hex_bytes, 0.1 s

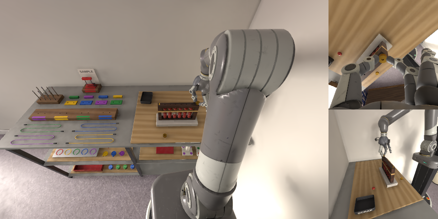R 210 560 550, 0 100 0, 65 0 -76, 19, tips 0 -23 175, 30 108 170, 0 18 177, -30 107 171. Base. Camera 774, 0 76 65, 100 0 0

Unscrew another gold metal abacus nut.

8028007FB7FD8025A1F988008008008008008008008008008007DE810800800800
